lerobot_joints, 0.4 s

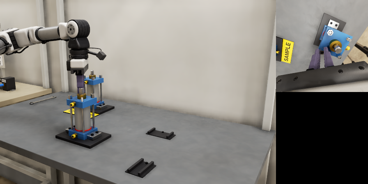R joints -36 96 76 126 76 97 144, 572 -174 172, -1 0 -100, -83 -56 1, 12. Torso joints 674. Base. Camera -179 -897 430, 82 52 -25, 53 -85 0
{"j1.pos": -36.3, "j2.pos": 96.4, "j3.pos": 76.5, "j4.pos": 126.2, "j5.pos": 76.4, "j6.pos": 96.9, "j7.pos": 144.3, "grip.pos": 11, "t1.pos": 674.3, "forward.pos": 0.0, "left.pos": 0.0, "turn_left.pos": 0.0}

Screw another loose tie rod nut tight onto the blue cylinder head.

{"j1.pos": -36.3, "j2.pos": 96.4, "j3.pos": 76.4, "j4.pos": 126.2, "j5.pos": 76.4, "j6.pos": 96.9, "j7.pos": 144.6, "grip.pos": 25, "t1.pos": 674.3, "forward.pos": 0.0, "left.pos": -0.2, "turn_left.pos": 0.0}
